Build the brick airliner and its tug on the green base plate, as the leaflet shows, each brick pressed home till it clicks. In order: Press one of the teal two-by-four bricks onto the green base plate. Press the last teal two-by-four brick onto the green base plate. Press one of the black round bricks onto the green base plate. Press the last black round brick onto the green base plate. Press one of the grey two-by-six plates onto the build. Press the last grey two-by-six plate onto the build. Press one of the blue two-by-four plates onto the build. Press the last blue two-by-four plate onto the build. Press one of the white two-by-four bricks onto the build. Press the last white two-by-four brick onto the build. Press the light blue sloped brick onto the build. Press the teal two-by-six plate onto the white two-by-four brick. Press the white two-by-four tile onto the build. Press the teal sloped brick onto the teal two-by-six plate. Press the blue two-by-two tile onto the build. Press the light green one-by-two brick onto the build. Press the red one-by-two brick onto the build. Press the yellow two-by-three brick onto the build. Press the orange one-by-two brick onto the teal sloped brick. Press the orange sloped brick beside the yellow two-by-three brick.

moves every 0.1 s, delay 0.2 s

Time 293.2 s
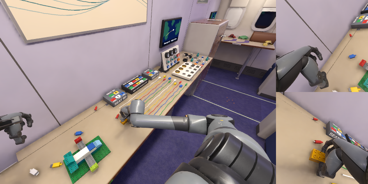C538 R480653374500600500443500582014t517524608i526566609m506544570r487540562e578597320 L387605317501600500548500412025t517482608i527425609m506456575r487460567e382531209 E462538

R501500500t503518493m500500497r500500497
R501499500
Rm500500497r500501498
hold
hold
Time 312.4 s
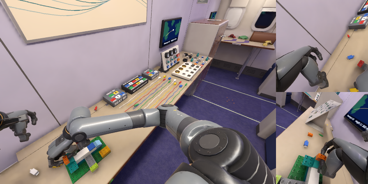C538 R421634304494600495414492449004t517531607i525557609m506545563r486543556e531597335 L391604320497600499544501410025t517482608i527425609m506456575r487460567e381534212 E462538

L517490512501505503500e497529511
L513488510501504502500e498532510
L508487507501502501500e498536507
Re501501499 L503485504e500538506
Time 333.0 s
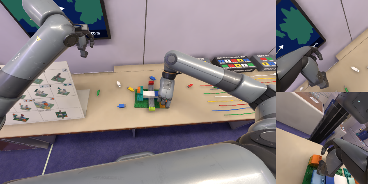C556 R535634328500600500473500404009t518528607i525563608m506544574r487541566e605580296 L442585364500600500499500400025t517482608i527425609m506456575r487460567e390578277 E491556

Rt500504500i500498500
Rt500504500
Rt500502499i500497499m500500499r500500499
Rt501505497i500494497m500500497r500500497
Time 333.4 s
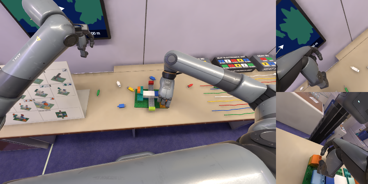C556 R535634328500600500473500404006t517530608i525561609m506544575r487541567e605580296 L442585364500600500499500400025t517482608i527425609m506456575r487460567e390578277 E491556

Rt500499500i500500501m500499500r500499500
Rt500502500i500499500m500499500r500499500
R500501500t499499502i500503502m500500502r500500501
R501503500
R501505500i500502501
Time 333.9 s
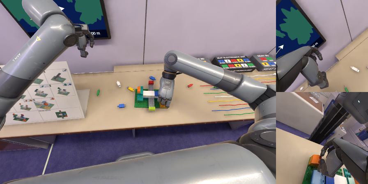C556 R535634328500600500473500404001t518533607i525558608m506543574r487540566e605580296 L442585365500600500499500400025t517482608i527425609m506456575r487460567e390578277 E491556

R500505500
R500504500
R500505500
R500507499
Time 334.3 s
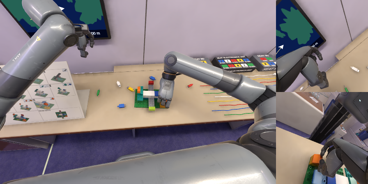C556 R535636328500600500473500404003t517533608i525560609m506544575r487540566e604581296 L442585365500600500499500400025t517482608i527425609m506456575r487460567e390578277 E491556

R501508499
R501508499
R501509499t500499501i500501501
R501509499
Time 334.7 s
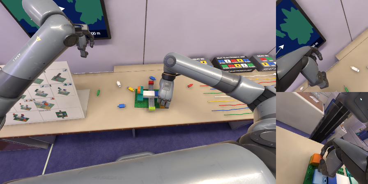C556 R535637328500600500473500404002t517533607i525560608m506544575r487540566e604581296 L442585365500600500499500400025t517482608i527425609m506456575r487460567e391578277 E491556

Rt500499502
R500508499t500500501i500500501
Rt501503500i500498500m500500497r500500498
Rt501504500i500497500r500500497
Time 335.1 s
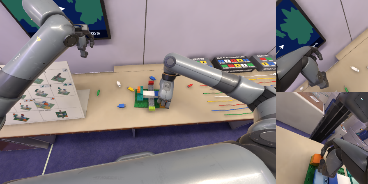C556 R535638328500600500473500404002t517533606i525559607m506544575r487540566e604581296 L442585365500600500499500400025t517482608i527425609m506456575r487460567e390578278 E491556

R500509499i500497500m500500497
R500510499t500504500m500500497r500500497
R500511499t500502501m500500497r500500497
Rm500500497
Rt500499502i500500502m500500497r500500497
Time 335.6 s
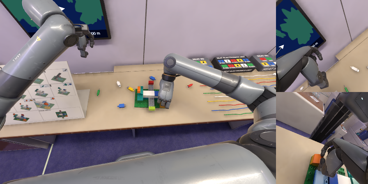C556 R535638328500600501473501404000t518536604i525557606m506544572r487540563e604581296 L442585365500600500499500400025t517482608i527425609m506456575r487460567e390578278 E491556

Ri500501503m500500497
Rm500500497r500501498
Rt499498503i500502503m500500499
R500510501m500500501r500501501
R500508501i500503503m500500502
